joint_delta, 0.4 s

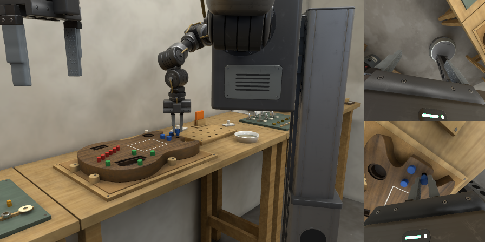R joints 91 57 -118 133 -69 -18 60, 345 -351 98, 0 -1 -100, -97 -23 0, 18. L joints 3 132 6 131 -65 36 140, 322 461 403, 0 0 -100, 0 -100 0, 110. Torso joints 834. Base. Camera 33 863 443, 23 -94 -24, -97 -23 -1

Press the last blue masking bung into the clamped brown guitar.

R462497498469526473468491 L496501502499501500501500 B500500500
